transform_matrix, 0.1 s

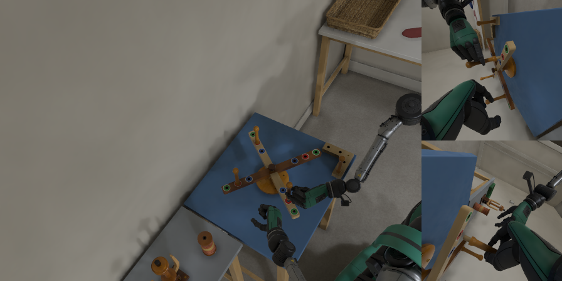R 478 210 170, 94 24 -24, -24 97 1, 4, tips 15 33 124, 16 58 125, 7 45 63, -10 42 56, -22 41 51. L 489 366 180, 84 22 -50, -25 97 -1, 19, tips 15 -23 124, 15 -71 126, 6 -43 74, -10 -40 66, -21 -39 59. Base. Camera 62 711 1401, 53 -29 -80, -63 -76 -15
right matrix: -0.233 -0.243 0.941 0.478 -0.047 0.970 0.239 0.210 -0.971 0.012 -0.238 0.170; gripper: 0.004; thumb: 0.015 0.033 0.124; index: 0.016 0.058 0.125; middle: 0.007 0.045 0.063; ring: -0.010 0.042 0.056; little: -0.022 0.041 0.051
left matrix: -0.480 -0.254 0.840 0.489 -0.132 0.967 0.217 0.366 -0.868 -0.007 -0.497 0.180; gripper: 0.019; thumb: 0.015 -0.023 0.124; index: 0.015 -0.071 0.126; middle: 0.006 -0.043 0.074; ring: -0.010 -0.040 0.066; little: -0.021 -0.039 0.059
base: 0.000 0.000 0.000

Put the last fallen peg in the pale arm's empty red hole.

right matrix: -0.238 -0.244 0.940 0.478 -0.036 0.970 0.242 0.211 -0.971 0.024 -0.239 0.159; gripper: 0.000; thumb: 0.016 0.044 0.121; index: 0.018 0.048 0.122; middle: 0.007 0.044 0.064; little: -0.021 0.041 0.051
left matrix: -0.480 -0.253 0.840 0.489 -0.132 0.967 0.217 0.366 -0.867 -0.007 -0.498 0.180; index: 0.015 -0.070 0.126; middle: 0.006 -0.043 0.075; little: -0.021 -0.040 0.058
